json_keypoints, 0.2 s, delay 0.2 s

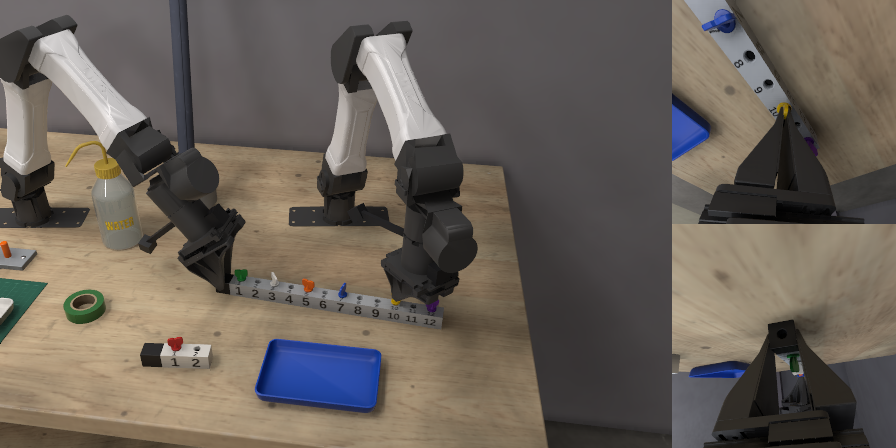R 279 94 20, 16 59 -79, -97 25 -1, 25. L 349 382 46, 1 -1 -100, -56 83 -1, 2. Camera 1117 256 710, -82 3 -57, 3 100 1
{"right": {"points": [260.7, 22.4, 114.5, 301.1, 88.0, 19.8, 257.9, 99.1, 19.5]}, "left": {"points": [348.7, 383.1, 165.6, 343.3, 391.7, 45.5, 355.7, 373.1, 45.7]}}

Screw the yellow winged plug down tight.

{"right": {"points": [260.9, 22.4, 114.5, 296.3, 89.2, 19.8, 263.0, 97.7, 19.6]}, "left": {"points": [349.0, 382.8, 165.5, 352.5, 391.6, 45.4, 346.5, 372.5, 45.5]}}
